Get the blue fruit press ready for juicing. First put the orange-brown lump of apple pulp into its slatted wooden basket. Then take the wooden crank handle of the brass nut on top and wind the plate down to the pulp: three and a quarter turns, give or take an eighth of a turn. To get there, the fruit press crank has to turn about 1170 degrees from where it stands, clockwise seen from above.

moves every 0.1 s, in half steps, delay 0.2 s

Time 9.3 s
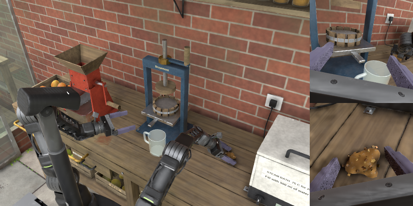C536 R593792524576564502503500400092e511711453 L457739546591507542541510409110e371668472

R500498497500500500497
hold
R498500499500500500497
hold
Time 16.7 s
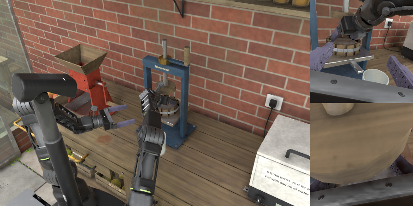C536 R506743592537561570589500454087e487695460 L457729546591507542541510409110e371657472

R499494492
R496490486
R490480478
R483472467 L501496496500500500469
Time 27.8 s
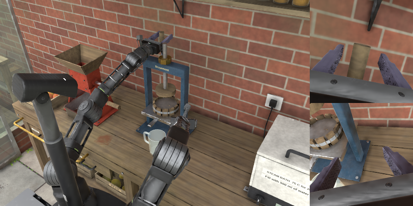C536 R528732530518557580598500479087e504657399 L507654626563482576577500436077e413703518

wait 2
L498498496
L498498493
hold
L498498496
hold
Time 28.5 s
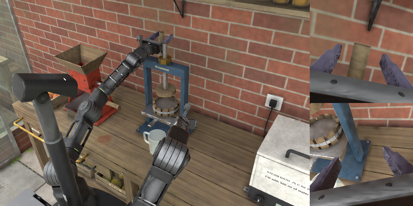C536 R528732530518557580598500479087e504657399 L507654626563482576577500436080e413703518

hold
L486498483
L469498468
L446498456e414528523
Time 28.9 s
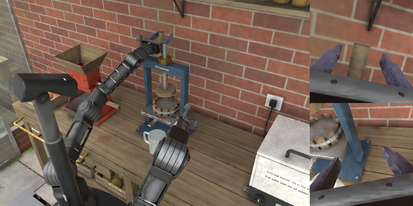C536 R528732530518557580598500479087e504657399 L507654625563483576577500436080e413703518

L431498451e406528519
L425500480e418516509
L426502518e442500500
L431504543e463492497
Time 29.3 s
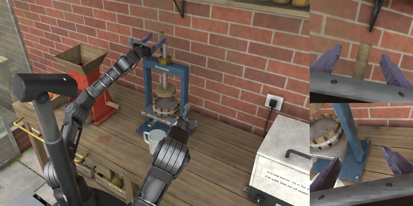C536 R528732530518557580598500479087e504657399 L495654617562482576577500437080e395709523

L440504554e483486496
L478500550e520480496
L517498541e556482496
L547496525
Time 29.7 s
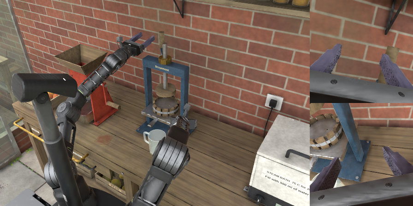C536 R528732530518557580598499479087e504657399 L481655627562482576577500437080e386707522

L559498511500502500500
L565498495500506500500
L566498485500508500500
L570496474502510501500
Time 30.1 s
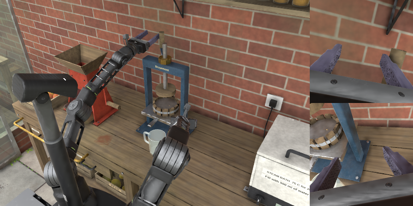C536 R528732530518557580598500479087e504658399 L491655633564482575576500435079e400704521

L574496461502512501500
L569496451502514501500
L555496455500512500500
L541500464501510498500
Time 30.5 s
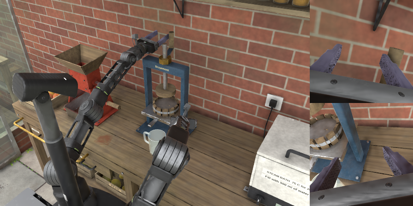C536 R528732530518557580598499479087e504657399 L505655630568482571572500431079e415702517

L532502472503510497500
L524504478503510497500
L517502480501508498500
R500498497 L510502485501504498500
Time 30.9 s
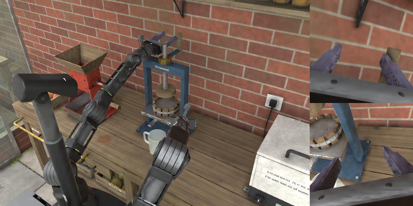C536 R528732530518557580598500479087e504657399 L514655624573480566567500426079e420703515

L505498488
L492496491500502500500
L479492490
L464476490498506506500
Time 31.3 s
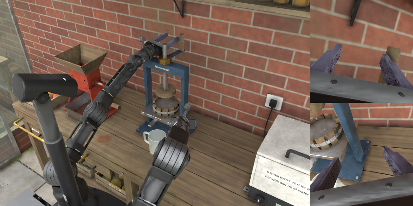C536 R528732530518557580598500479087e504658399 L517655622574479564565500424079e421704516

L454460486495508509500
L461448474492504509500
L472446468492498509500
L497450455493488508500
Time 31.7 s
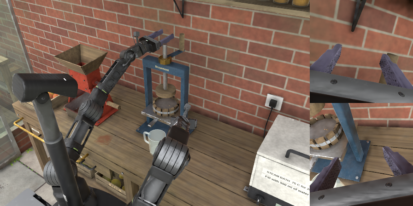C536 R528732530518557580598500479087e504657399 L509649620577484562562501422080e414702517

L520462446495480506500
L541478443497474503500
L558486442499470502500
L567494444500468497500
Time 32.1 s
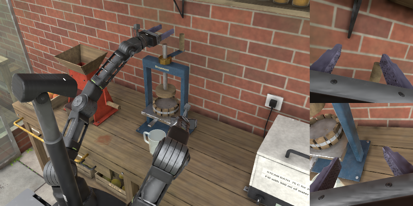C536 R528732530518557580598500479087e504658399 L510640610571491570570501429080e410692514

L571502445501466496500
L569516454503466497500
L563528464505470497500
L548536481508478497500
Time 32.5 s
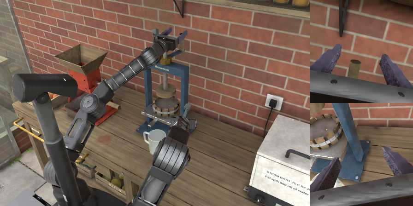C536 R529732530518557580598500479087e504658399 L525640599552490585586500448080e422687506

L528544501510488495500
L509546521507494495500
L494542534505500497500
L490532533505504497500
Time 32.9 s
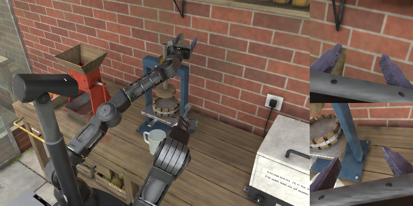C536 R529732530518557580598500479087e504658399 L535649597539484591592501461080e440693497

L487524534504506498500
L491514526
L496504517
L503498503500504500500
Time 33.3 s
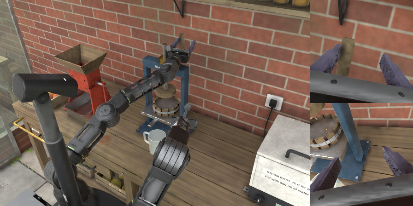C536 R529732530518557580598500479087e504658399 L533655605541480589591500459080e438697502

L507498495500508500500
L514498491499514502500
L526498483496520502500
L535498475495524503500
